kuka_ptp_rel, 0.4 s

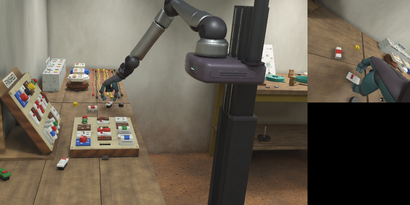R joints 74 76 28 86 -6 -5 -45, 454 -406 50, 0 0 -100, 93 -37 0, 40, tips 15 19 124, 24 75 125, 6 74 125, -10 40 66, -21 39 60. Torso joints 848. Base. Camera 549 1355 559, -18 -94 -28, -98 17 6

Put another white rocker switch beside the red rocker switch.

PTP_REL {A1 0.13, A2 2.50, A3 0.12, A4 -1.50, A5 -0.92, A6 -0.65, A7 -0.39}
GRIP(24.0)
SET_thumb({thumb_x 0.1, thumb_y 3.2, thumb_z 0.0})
SET_index({index_x 0.0, index_y -5.0, index_z 0.0})
SET_middle({middle_x 0.0, middle_y -4.9, middle_z 0.0})
